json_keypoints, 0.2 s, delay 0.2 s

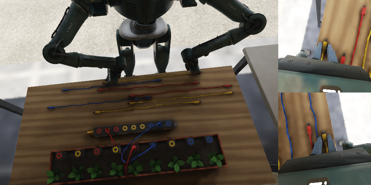R 274 -252 837, 1 -50 -86, -100 -2 0, 19. L 262 308 840, -2 50 -87, 100 3 -1, 19. Base. Camera 754 -61 1729, -40 0 -92, 9 100 -4
{"right": {"points": [273.0, -192.2, 940.6, 293.0, -252.1, 836.7, 254.4, -252.8, 836.9]}, "left": {"points": [264.6, 247.8, 943.9, 281.5, 308.3, 839.9, 242.8, 307.3, 840.2]}, "base": [0.0, 0.0, 0.000]}

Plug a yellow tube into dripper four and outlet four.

{"right": {"points": [272.4, -193.4, 934.1, 292.8, -253.3, 830.4, 254.2, -254.1, 830.4]}, "left": {"points": [264.3, 248.5, 936.3, 281.5, 309.0, 832.3, 242.7, 308.0, 832.5]}, "base": [0.1, -0.1, 0.000]}
